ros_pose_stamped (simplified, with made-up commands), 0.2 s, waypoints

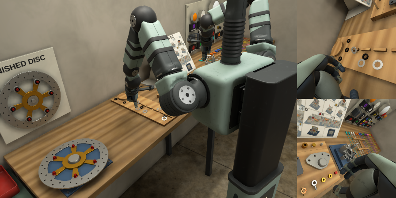R 454 -299 1071, 0 0 -100, 62 -79 0, 23, tips 13 21 104, 20 58 105, 5 57 105, -9 34 55. L 480 163 930, -1 1 -100, -96 29 1, 28, tips 13 -12 91, 13 -69 93, 5 -37 62, -8 -34 55. Base. Camera -409 618 1511, 75 -45 -49, -55 -83 -8
right_pose: {position: {x: 0.4542, y: -0.2992, z: 1.0711}, orientation: {x: -0.945, y: -0.327, z: -0.001, w: 0.002}}
right_gripper: {position: 0.0234}
right_thumb: {thumb_x: 0.0127, thumb_y: 0.0213, thumb_z: 0.1043}
right_index: {index_x: 0.0196, index_y: 0.0575, index_z: 0.1050}
right_middle: {middle_x: 0.0050, middle_y: 0.0571, middle_z: 0.1049}
right_ring: {ring_x: -0.0086, ring_y: 0.0340, ring_z: 0.0550}
left_pose: {position: {x: 0.4804, y: 0.1626, z: 0.9298}, orientation: {x: 0.594, y: -0.804, z: -0.006, w: 0.003}}
left_gripper: {position: 0.0281}
left_thumb: {thumb_x: 0.0131, thumb_y: -0.0123, thumb_z: 0.0909}
left_index: {index_x: 0.0129, index_y: -0.0691, index_z: 0.0928}
left_middle: {middle_x: 0.0053, middle_y: -0.0368, middle_z: 0.0623}
left_ring: {ring_x: -0.0082, ring_y: -0.0339, ring_z: 0.0554}
base: {forward: 0.0000, left: 0.0000, turn_left: 0.000}

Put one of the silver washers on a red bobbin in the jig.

right_pose: {position: {x: 0.4539, y: -0.2985, z: 1.0714}, orientation: {x: -0.945, y: -0.327, z: -0.001, w: 0.002}}
right_gripper: {position: 0.0239}
right_thumb: {thumb_x: 0.0120, thumb_y: 0.0197, thumb_z: 0.1042}
right_index: {index_x: 0.0196, index_y: 0.0584, index_z: 0.1046}
right_middle: {middle_x: 0.0050, middle_y: 0.0577, middle_z: 0.1049}
right_ring: {ring_x: -0.0086, ring_y: 0.0342, ring_z: 0.0540}
left_pose: {position: {x: 0.4848, y: 0.1086, z: 0.8990}, orientation: {x: 0.508, y: -0.861, z: -0.003, w: 0.004}}
left_gripper: {position: 0.0218}
left_thumb: {thumb_x: 0.0131, thumb_y: -0.0167, thumb_z: 0.0904}
left_index: {index_x: 0.0129, index_y: -0.0631, index_z: 0.0908}
left_middle: {middle_x: 0.0050, middle_y: -0.0361, middle_z: 0.0620}
left_ring: {ring_x: -0.0082, ring_y: -0.0340, ring_z: 0.0549}
base: {forward: -0.0002, left: 0.0005, turn_left: 0.001}
